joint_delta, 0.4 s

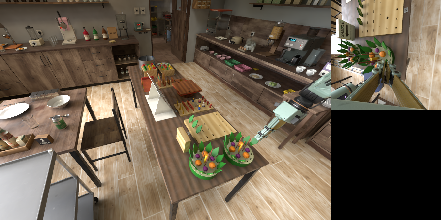R joints 0 53 83 19 66 -61, 819 107 128, -34 30 -89, 68 -58 -45, 4. Torso joints 153. Base. Camera 49 260 788, 62 45 -64, 59 -80 0

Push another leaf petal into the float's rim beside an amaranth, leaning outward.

R498509507494479500501 B500500500
